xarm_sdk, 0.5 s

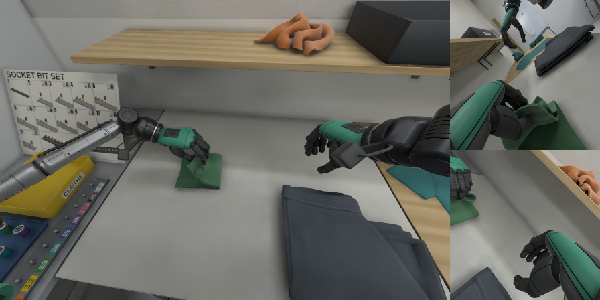R 442 -151 984, 16 6 -99, 93 34 17, 32, tips 15 23 125, 21 70 125, 4 71 125, -13 71 122, -27 72 110. L 494 150 877, 6 -42 -90, -3 90 -43, 3, tips 15 -43 122, 21 -62 125, 3 -60 125, -13 -56 122, -27 -57 109. Base. Head 8 38. Camera 140 12 1296, 70 11 -71, 14 -99 -2
right.set_servo_cartesian([441.5, -151.3, 984.1, 170.5, 0.1, 110.2])
right.set_gripper_position(287)
right.move_thumb(14.7, 23.1, 124.5)
right.move_index(20.7, 70.4, 125.2)
right.move_middle(4.0, 70.6, 125.4)
right.move_ring(-12.5, 70.7, 121.6)
right.move_little(-27.1, 72.3, 109.5)
left.set_servo_cartesian([494.1, 150.4, 876.9, -154.8, 2.5, -177.2])
left.set_gripper_position(28)
left.move_thumb(15.2, -42.7, 121.6)
left.move_index(21.3, -61.7, 125.2)
left.move_middle(3.4, -60.1, 125.1)
left.move_ring(-12.8, -55.5, 121.8)
left.move_little(-27.1, -57.1, 109.4)
base.move(0.0, 0.0, 0.0)
head.move(8.0, 38.0)

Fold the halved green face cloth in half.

right.set_gripper_position(284)
right.move_thumb(14.8, 23.2, 123.7)
right.move_index(20.6, 69.7, 125.2)
right.move_middle(4.0, 70.5, 124.7)
right.move_ring(-12.5, 70.6, 121.6)
right.move_little(-27.1, 72.4, 109.5)
left.set_servo_cartesian([492.7, 168.1, 850.4, -151.0, 2.6, -177.3])
left.set_gripper_position(0)
left.move_thumb(17.2, -59.0, 114.1)
left.move_index(20.6, -48.5, 120.3)
left.move_middle(3.9, -52.8, 121.9)
left.move_ring(-12.8, -55.0, 121.7)
left.move_little(-27.0, -57.1, 109.4)
